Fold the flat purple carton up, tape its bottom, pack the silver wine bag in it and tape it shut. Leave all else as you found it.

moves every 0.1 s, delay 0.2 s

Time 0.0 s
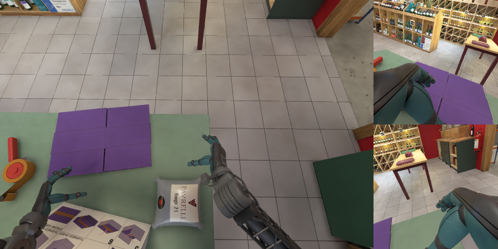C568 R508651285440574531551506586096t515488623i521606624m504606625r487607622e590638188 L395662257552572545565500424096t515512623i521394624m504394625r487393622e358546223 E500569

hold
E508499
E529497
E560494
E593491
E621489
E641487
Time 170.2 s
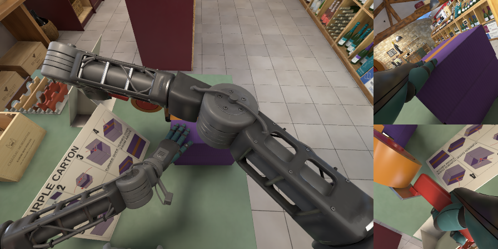C557 R430601361493537593486592463000t533578587i520598625m506543580r493521569e517565297 L489641308515594531459534416030t555396574i527356596m504346601r483355596e392593227 E475558

R503494499 Li500501502
hold
R501501499 Li499502503
R502505499
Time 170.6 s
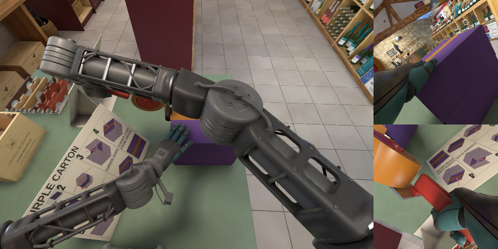C557 R431598361493537593485592463000t533578587i520598625m506543580r493521568e518564298 L489641308515594531459534416030t555396574i527356596m505346601r483354597e392593227 E475558

R503508499 Lm499511512r499501501
R502509499 Lm499512512
R502509500
R502509500 Lm500510510r500501501
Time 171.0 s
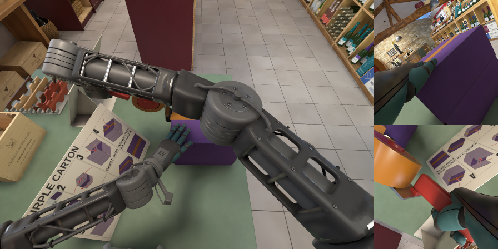C557 R431600361493537593485592463000t533578587i520598625m506543580r493521568e518565298 L489641308515594531459534416030t555396574i526357597m504346602r482355597e392593227 E475558

R502509500 Lm500511511r500501501
R502509499
R502509499 Lr500501501
R503509499 Li500502502
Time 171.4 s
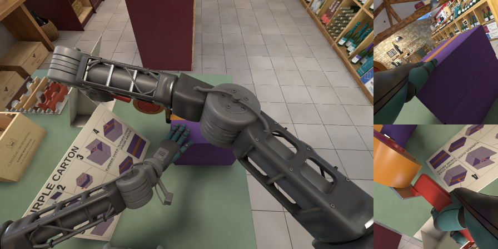C557 R430604361493537593485592463000t533578587i520598625m506543580r493521568e518567298 L489641308515594531459534416030t555396574i526357597m504346602r482355597e392593227 E475558

R503509499
R502509499
R502507499
R502504499
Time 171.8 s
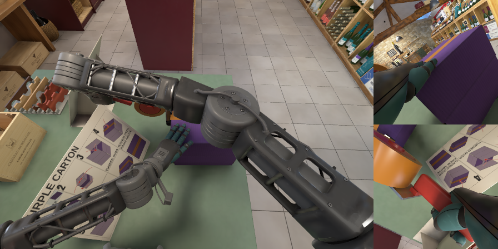C557 R431608361493537593485592463000t533578587i520598625m506543580r493521568e519568299 L489641308515594531459534416030t555396574i527357597m504346602r482355597e392593227 E475558

Lm500511510
hold
Lm500512510r501501501
R503500500
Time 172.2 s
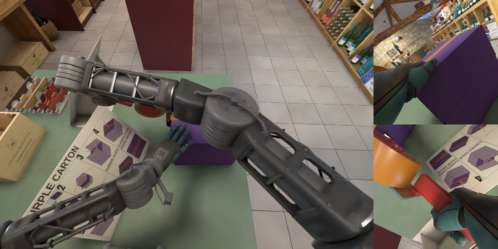C557 R431608361493537593485592463000t533578587i520598625m506543580r493521568e519569299 L489641308515594531459534416029t555396574i527357597m504347602r482355597e392593227 E475558

R504497500 Lm499512511
R505494499 Lm499510510
R505493499
R504492499 Lr500501502
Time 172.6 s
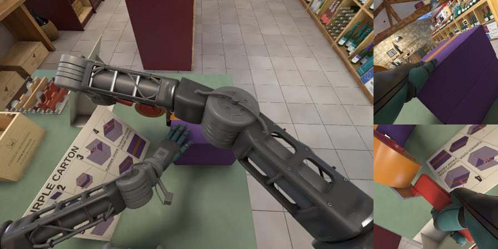C557 R431607361493537593485592463000t533578587i520598625m506543580r493520568e520568299 L489641308515594531459534416029t555396574i527357597m504347602r483355597e392593227 E475558

R503489499 Lm499510511
R502487499 Li500501502r500501502
R502487500 Lm499511512
R503488500 Lr500503503
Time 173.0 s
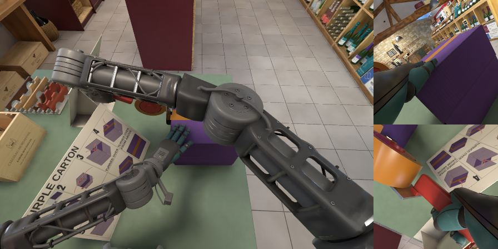C557 R432603361493537593485592463000t533578587i520598625m506543580r493520568e520567300 L489641308515594531459534416030t555396574i527357597m504347602r483355598e392593227 E475558

R503487499 Lr500504504
R503489499 Li500501501
Li500501501m500512511r500501500
R502499499 Li500501500
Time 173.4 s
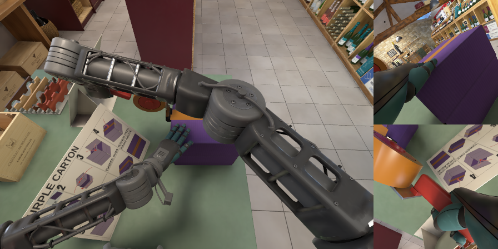C557 R432598361493537593485592463000t533577587i520598625m506543580r493520568e520564300 L489640308515594531459535416029t555396574i527357598m504347602r482356598e392593227 E475558

hold
L500506498m499511510
R502503499 Lr500500501
R503508499 Li500502502
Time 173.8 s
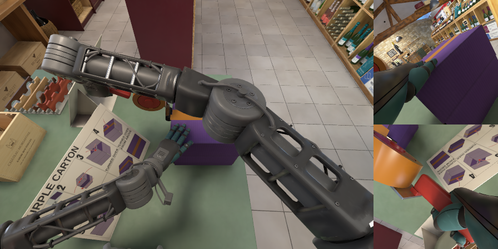C557 R432597361493537593485592463000t533577587i520598625m506543580r493520568e520564299 L489641308515594531459534416029t555396574i527357597m504347602r482356597e392593227 E475558

R503513499
R503515499 Lm499511511
R503515500 Li500502503
R503516500 Lr499500500
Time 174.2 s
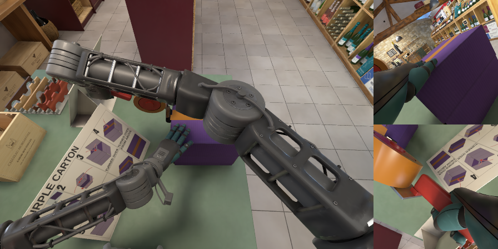C557 R432601361493537593484591463000t533577587i520598625m506543580r493520568e520566300 L489640308515594531459534416029t555396574i527357597m504347602r482355598e392592227 E475558

R503516499
R503515499 Li500501501
R503512500 Lr500501500
R503507500
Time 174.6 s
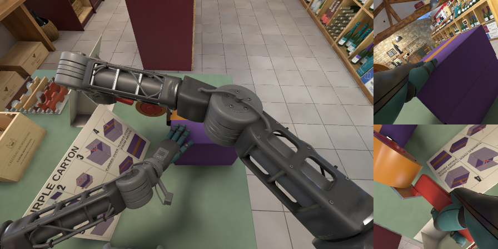C557 R432607361493537593484591463000t533577587i520598625m506543580r493520568e521569300 L489640308515594531459534416029t555396574i527357597m504347602r482355597e392592227 E475558

Lr501500500
Li499501501r501501501
Lr501500501
R503500499
R504498499500500499500
R506495499500500503500
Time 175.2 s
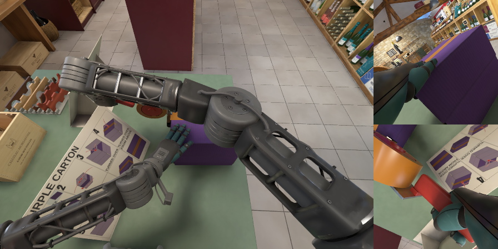C557 R432609361493537593484591463000t533577587i520598625m506543580r493520568e521570300 L489641308515594531459534416029t555396574i527357597m504347602r483355597e392592227 E475558

R508491500500499508500 Lr500501500
R509489500499499512500
R509487499499499514500 Li500501502r499500500
R509486498500500515500 Lm500511511r499501501
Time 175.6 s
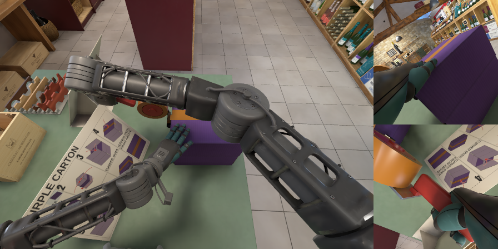C557 R434606361489535593474589464000t533577587i520598625m506544580r493521569e531571306 L489641308515594531459534416029t555396574i526357597m504347602r483355597e392592227 E475558

R509485499500500516500 Lr500500501
R509486499500500516500
R510486499500500516500 Li500503503
R511486499500500515500
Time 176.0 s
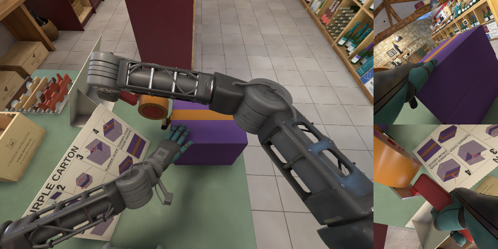C557 R437601361481531593455582464000t533577587i521598625m506544580r492521569e542574310 L489641308515594531459534416030t555396574i526356597m504347602r482355597e392592227 E475558

R514485500499499513500e531504505 Li501503502r500499499
R516485499499499512500e530503504 Li501501500m500511511r500500499
R518484499500500511500e530506502
R518486499500500510500e528506501 Li500501502
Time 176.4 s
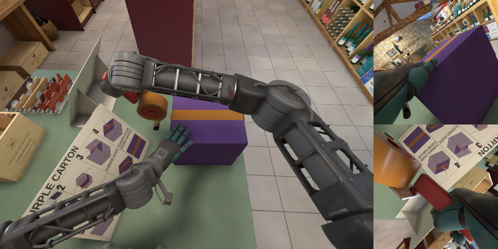C557 R443594361473524593435567464000t533577587i521598625m506544580r492521569e558578313 L489640308515594531459534416029t555396574i527357597m504347602r482354597e392592227 E475558

R518486499500500511500e528506500 Li500502502r500500501
R519488500499500511500e528507499
R521489499499500512500e530509497 Li500501501
R521493500500500511500e530512495 Lr500500499
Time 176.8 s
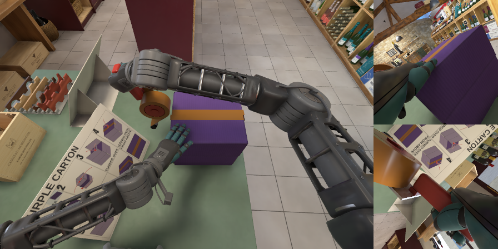C557 R449588360470519593425556464000t533577587i521598625m506544580r492521569e567580314 L489641308515594531459534416030t555396574i527357597m504346602r482354596e392593227 E475558

R518496499500500511500e527512494 Lm500511511r500499498
R511499500500500509500e519510495 Li500501502r500500499
R502502500499500506500e508508497 Lr500501500
R496504500499501503500 Lr500499499
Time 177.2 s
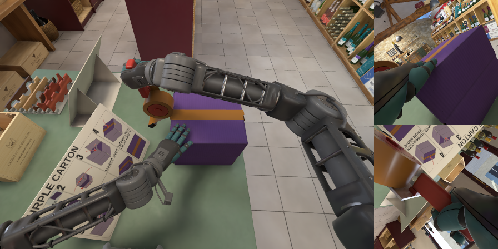C557 R458585360467513593416541464000t533578587i521598625m506544580r492521570e580585312 L489641308515594531459534416029t555396574i527357597m504347602r482355598e392593227 E475558

R493504500 Li500501500
R494503500500500500500 Lr500499498
Lr500500498
R499500499499500500500 Li499501502
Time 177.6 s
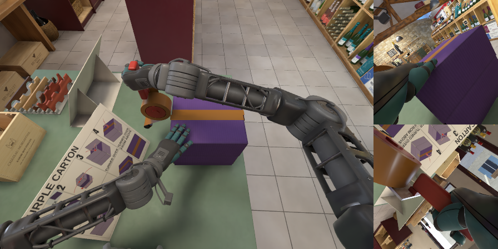C557 R457586360467511594413535465000t533578587i521598625m506544580r492521570e580588311 L489640308515594531459534416029t555396574i527357597m504347602r482355597e392593227 E475558

Li499501501r500499499
Li499501502r500499498
hold
hold
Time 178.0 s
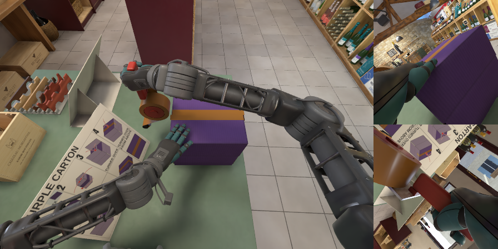C557 R456587360466511594413535465000t533578587i521598625m506544580r492521570e580589311 L489640308515594531459534416029t555396574i527357597m504347602r482355598e392593227 E475558

R500500499 Li500501501
Lr499499497
Li500501500r499499497
R500500500 Lr499498496
Lr500498495
Lr499497494
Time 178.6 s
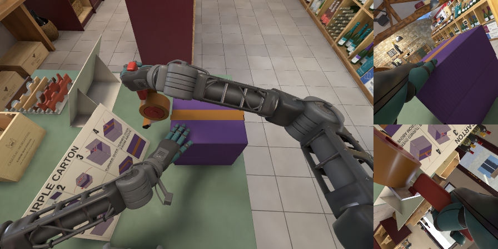C557 R456587360466511593413535465000t533578587i521598625m506544580r492521570e580589311 L489640308515594531459534416029t555396574i527357597m504347602r482355598e392593227 E475558

L498501498i500500501r500496493
L495495497496500500500m500511510r500500501
L490489495496500497500r501502504
L484485491496499494500m499508507
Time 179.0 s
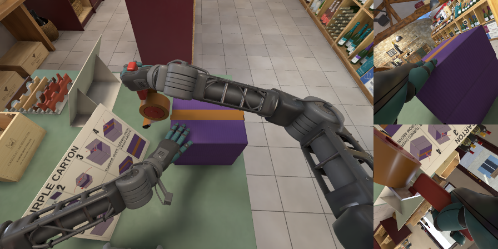C557 R456587360466511593413535465000t533578587i521598625m506544580r492521570e579589311 L489640307515594531459534415029t555396574i527357597m505347603r482353593e392592227 E475558

L478485486495498491500m499506505r500502503
L475488482495498487500i500500499m500496497
L474492480495499485500m500492493r500501501
L474494479495499484500m500491492e480487459
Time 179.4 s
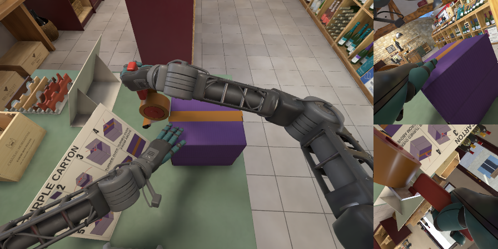C557 R456587360466511593413535465000t533578587i521598625m506544580r492521570e580589311 L482634302524594525464533413024t555396574i527357597m505358612r482354597e384588216 E475558

L475495481495498485500m500494493e484487462
L477496483495498486500
R500500500 L483498487496499489500m500498498
L489498492498500493500
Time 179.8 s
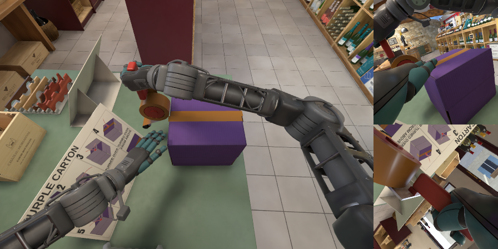C557 R456587360466511593413535465000t533578587i521598625m506544580r492521570e580589311 L472631295542588520472534410028t555396574i527357597m505349604r482355598e378584203 E475558

L495499496499500497500
hold
hold
hold
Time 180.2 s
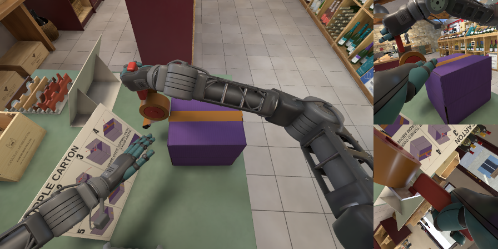C557 R456587360466511593413535465000t533578587i521598625m506544580r492521570e580589311 L467630290552584518477533409030t555396574i527357596m505346602r482355598e375581195 E475558

R497492499499500498500 L503499503500500502500
R493484498499499497500 L507497505501500505500
R487471498499499495500 L513494509503501509500
R483464498499499492500 L518493513504501512500
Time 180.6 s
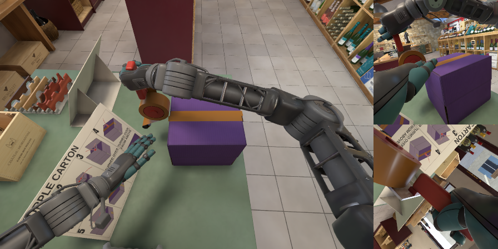C557 R455584360466512593414536464000t533578587i521598625m506544580r492521570e578587312 L469630291549585518476533409029t555396574i527357596m505346602r482355598e376582197 E475558

R482460496499499490500 L522494516504501514500
R486464496499499488500 L525498518504501516500
R493473497499499485500e480466502 L528504519505501516500e520504545
R500483498499500483500e484471501 L529511519505501515500
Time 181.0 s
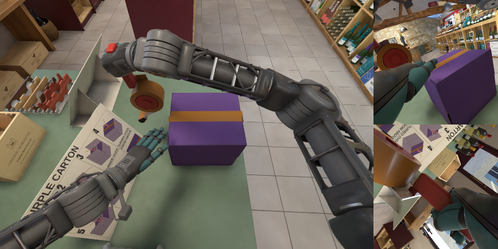C557 R449571358466515593419545463000t533578587i521598625m506544580r492521570e570578314 L476628297534591521469533411029t555396574i527357596m505346602r482355598e379583206 E475558

R506490499499500482500e489476499 L524516517504501512500
R508495499499500481500e491478498 L518519512503501509500
R508501499499500481500 L510518507
R507506499499500481500 L504514503501500502500
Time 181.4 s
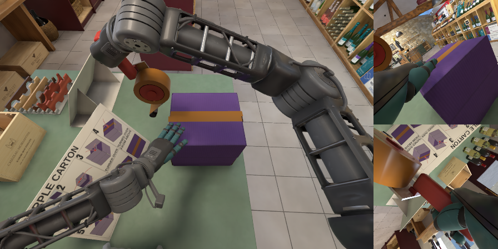C557 R450563358471524593435566463000t533578587i521598625m506544580r492521570e561562314 L487634305515595527460531413029t555396574i527357596m505346602r482355598e390587226 E475558

R507517500499500480500 L500512501
R507525500499500480500 L499508500
R506527500499500481500
R505525500499501483500 Lm499500500
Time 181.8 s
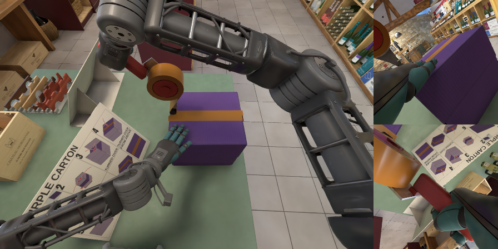C557 R453570358478531593455581462000t533578587i521598625m506544580r492521569e557559313 L488638306513595528460531414030t555396574i527357596m505346601r482355598e391590227 E475558

R504519500499501487500 L500501500
R502513500499500491500
R501506501 Lm500501500
R500502500499500497500
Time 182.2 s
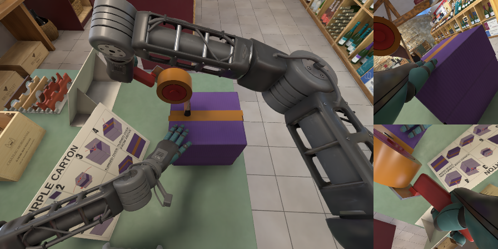C557 R455579357484534593469587463000t533578587i521598625m506544580r492521569e553559313 L488639305513595528460531414030t555396574i527357596m504345601r482355597e391590227 E475558

Lm500502502
hold
Lm500501501
Lm500502503
L500501500
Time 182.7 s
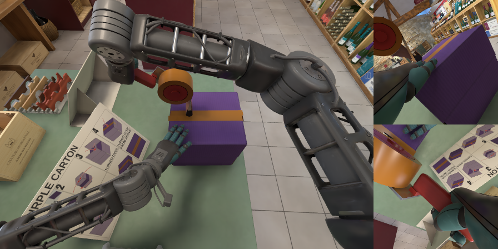C557 R455580358485535593471588462000t533578587i521598625m506544580r492521569e553559313 L488639306513595528460531414030t555396574i527357596m504346601r482355597e391590227 E475558

L500502500
hold
L500503500i500501501
hold
Li500501502
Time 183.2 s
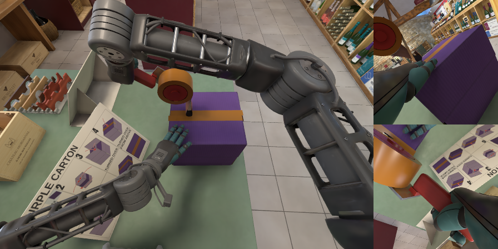C557 R455580358485535593471588462000t533578587i521598625m506544580r492521569e553559313 L488639305513595529460532414030t555396574i527357596m504345601r482355597e391590227 E475558

hold
hold
L502502500i500500501m501503503
L506503500m501503504r500501502
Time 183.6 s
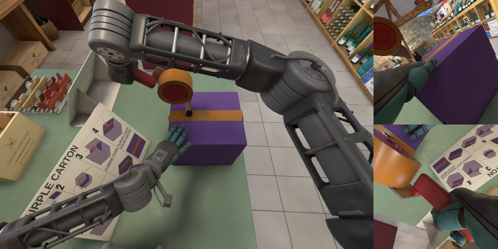C557 R455580358485535593471588462000t533578587i521598625m506544580r492521569e553559313 L488639305513595529460532414030t555396574i527356596m504345600r482355597e391591227 E475558

L511503500m501504504
L517503499i501501501
L520503499m502505505r500504504
L520504499i501501501m502505505r501505505
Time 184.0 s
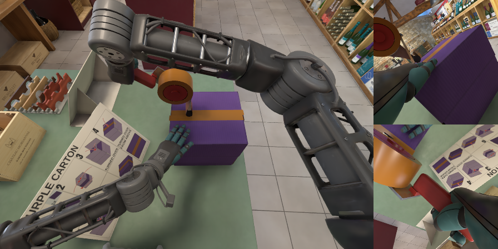C557 R455580358485535593471588462000t533578587i521598625m506544580r492521569e553559313 L491639306513595529461532414031t555396574i526355596m503345600r482354597e394593229 E475558

L518504499i501501501m502505505r501504503
L515504498i501500500m503505505r501501500
L510504498m503505506
Li502500499m503504505r501501501
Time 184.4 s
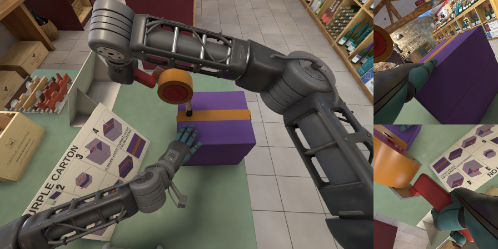C557 R455580358485535593471588462000t533578587i521598625m506544580r492521569e553559313 L498639306514594530461533414029t555396574i526357598m503347601r482356598e398595233 E475558

Li501500499r501502502
hold
Li501500498
R501501500499500497500 Li501500498m503505505
R500505499 Li501499497r500501502
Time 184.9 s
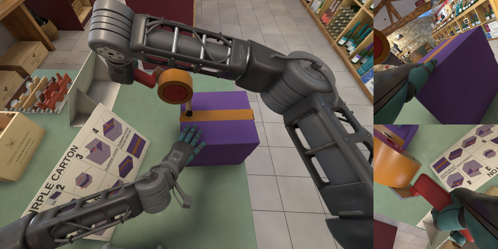C557 R455580358485535593471588462000t533578587i521598625m506544580r492521569e553559313 L500639305514594530461533414029t555396574i527357598m504346602r483356598e399596233 E475558

R499511498499500496500 Li501499496
R498517497498501495500 Li501498495m503505506
R498521497497501494500 Li501498495r500500501
R497523497497501494500 Li500499500
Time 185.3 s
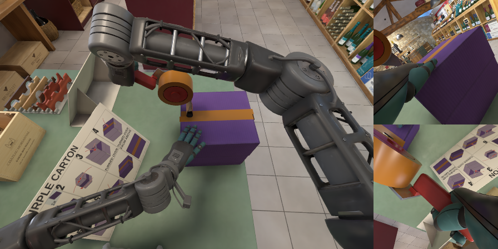C557 R455583357486535592473589462000t533578587i521598625m506544580r492521569e551561313 L500639305514594530461533414030t555396574i527356596m504346601r483355598e399596233 E475558

R497524497498500494500 L502504500i499500502
R496524496498500495500e494505498 Li499502504r500503503
R494524497498501495500 Lm504506507r500504504
R489521498499501496500
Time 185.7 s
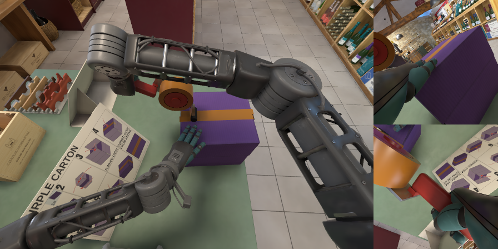C557 R454593356489539592480589460000t533578587i521597625m506544581r492522570e547563312 L500639305514594530461533414031t555396574i527355595m504346601r482354597e399596233 E475558

R485519498499500495500 L501505498r500501500
R482517498499500494500 Lm503505505
R480515499500500494500 L501504498
R479514499501500495500 L501504498m503505505r501501502
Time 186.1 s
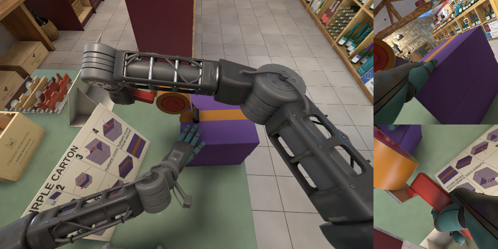C557 R449602355494541591489590458000t532578586i521597625m506545581r492523571e537565309 L500639306514594531461533414030t555396574i527356596m504346601r482355597e399596233 E475558

R483512499500500496500 Lm503507507
R488509499500500497500
R494505499500500499500
Lm503507508r500501501
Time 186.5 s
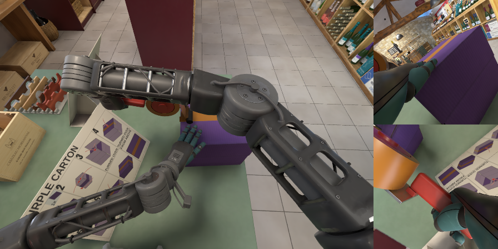C557 R441607355499541591498591459000t532578586i521597625m506545581r492523571e525566303 L500640305514594530461533414031t555396574i527356596m505346601r483354597e399596233 E475558

hold
R500500500 L501505499m503508508
hold
R498500500 Lm503508508r500502502
R494500500500500501500 L501504498
